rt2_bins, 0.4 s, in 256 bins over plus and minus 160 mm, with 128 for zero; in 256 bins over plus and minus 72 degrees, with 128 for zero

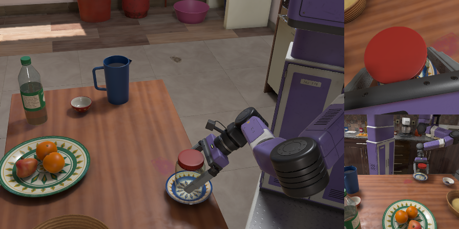R 473 -446 74, 36 -63 -69, -87 -49 0, 110. Camera 1371 -189 964, -77 -26 -58, -34 94 3

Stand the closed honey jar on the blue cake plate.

0 127 131 161 132 130 128 0
